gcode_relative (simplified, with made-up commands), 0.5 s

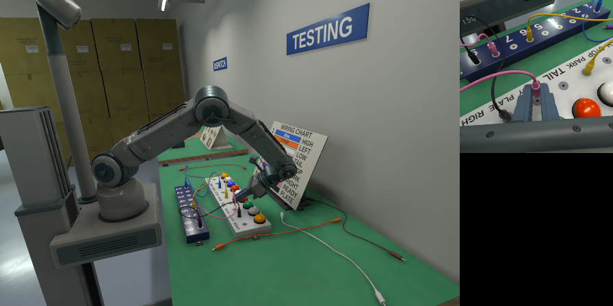R 460 -29 80, -72 39 -58, 47 88 1, 10. Base. Camera 196 -852 514, 28 92 -28, 95 -30 -6

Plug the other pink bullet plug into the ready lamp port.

G91 G1 X-0.2 Y-0.5 Z-13.8 A0.0 B0.0 C0.0 S0.0
